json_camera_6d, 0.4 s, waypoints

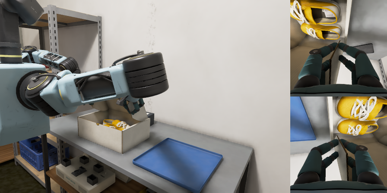R -52 59 868, 7 73 68, -85 -31 42, 0, tips 19 -6 130, 19 8 131, -19 8 131, -19 -6 130. L -283 23 1015, 40 79 47, -79 3 62, 0, tips 19 6 130, 19 -8 131, -19 -7 131, -19 6 130. Base. Camera 426, 3 -98 -21
{"right": {"position": [-0.052, 0.059, 0.868], "rotation": [-0.515, 0.615, -0.598, -0.854, -0.308, 0.419], "gripper": 0.000, "thumb": [0.019, -0.006, 0.130], "index": [0.019, 0.008, 0.131], "middle": [-0.019, 0.008, 0.131], "ring": [-0.019, -0.006, 0.130]}, "left": {"position": [-0.283, 0.023, 1.015], "rotation": [-0.469, 0.618, -0.630, -0.786, 0.033, 0.618], "gripper": 0.000, "thumb": [0.019, 0.006, 0.130], "index": [0.019, -0.008, 0.131], "middle": [-0.019, -0.007, 0.131], "ring": [-0.019, 0.006, 0.130]}, "base": [0.000, 0.000, 0.000]}

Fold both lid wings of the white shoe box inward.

{"right": {"position": [-0.052, 0.062, 0.868], "rotation": [-0.508, 0.619, -0.599, -0.859, -0.306, 0.411], "gripper": 0.000, "thumb": [0.019, -0.001, 0.128], "index": [0.019, -0.002, 0.126], "middle": [-0.019, -0.003, 0.126], "ring": [-0.019, 0.002, 0.126]}, "left": {"position": [-0.283, 0.023, 1.015], "rotation": [-0.473, 0.623, -0.623, -0.782, 0.029, 0.623], "gripper": 0.000, "thumb": [0.019, -0.005, 0.125], "index": [0.019, 0.010, 0.121], "middle": [-0.019, 0.011, 0.121], "ring": [-0.019, -0.010, 0.121]}, "base": [0.000, 0.000, 0.000]}
